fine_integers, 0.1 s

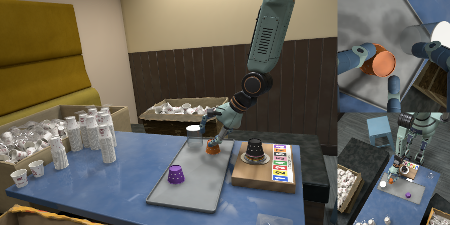R 600 43 59, 63 -3 -77, 34 -89 32, 52, tips 0 -34 146, 29 17 146, -29 17 146. Camera 284 823 419, 50 -81 -29, -86 -49 -10
59984,4338,5914,27144,6493,9540,5171,0,-3375,14643,2948,1689,14610,-2923,1704,14618

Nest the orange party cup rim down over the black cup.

60476,4323,4897,27145,6414,9531,4493,0,-3033,14627,2684,1568,14600,-2659,1558,14607
